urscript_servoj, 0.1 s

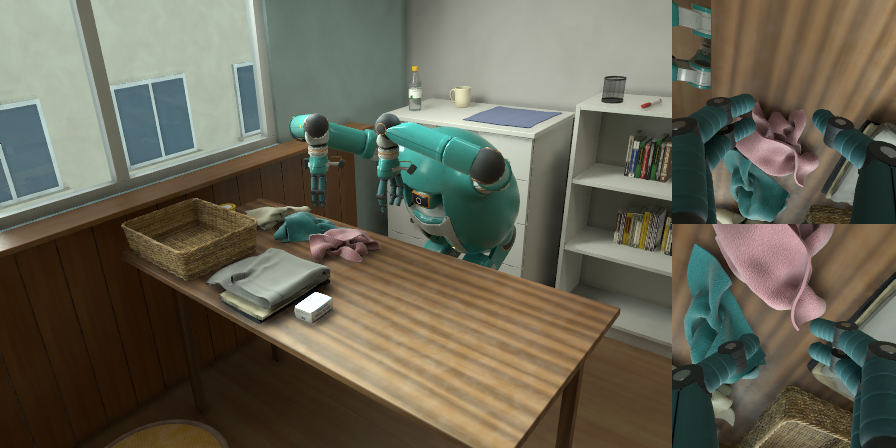R joints 138 60 -73 94 110 -103 26, 515 -111 944, 1 -1 -100, 75 66 0, 42, tips 0 -30 145, 12 30 146, -12 29 146. L joints 139 64 -68 111 -63 102 99, 428 102 955, 0 0 -100, 96 29 0, 49, tips 0 34 146, 12 -33 147, -12 -33 147. Torso joints 284. Base. Camera 1506 1155 1557, -58 -71 -40, -75 65 -6
servoj([2.4057, 1.0532, -1.2828, 1.6437, 1.9225, -1.7897, 0.4510]) # right
rq_move(169) # right
set_thumb([0.000, -0.030, 0.145]) # right
set_index([0.012, 0.030, 0.146]) # right
set_middle([-0.012, 0.029, 0.146]) # right
servoj([2.4248, 1.1244, -1.1856, 1.9401, -1.0925, 1.7804, 1.7324]) # left
rq_move(156) # left
set_thumb([0.000, 0.034, 0.146]) # left
set_index([0.012, -0.033, 0.147]) # left
set_middle([-0.012, -0.033, 0.147]) # left
set_torso([0.284])
set_base([0.000, 0.000, 0.0000])

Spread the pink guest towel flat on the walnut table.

servoj([2.3511, 1.0369, -1.2980, 1.6265, 1.8691, -1.7463, 0.4228]) # right
rq_move(187) # right
set_thumb([0.000, -0.027, 0.144]) # right
set_index([0.012, 0.027, 0.146]) # right
set_middle([-0.012, 0.026, 0.146]) # right
rq_move(155) # left
